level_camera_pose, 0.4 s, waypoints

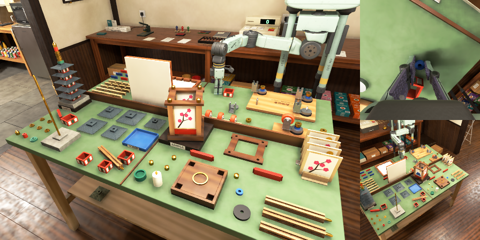R 191 623 1214, 0 100 0, 1 0 100, 22. Base. Camera 642, -3 56 83, 100 5 0
R548656554500600500501500600022 B500500500

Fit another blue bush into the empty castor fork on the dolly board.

R550636552500600500500500600014
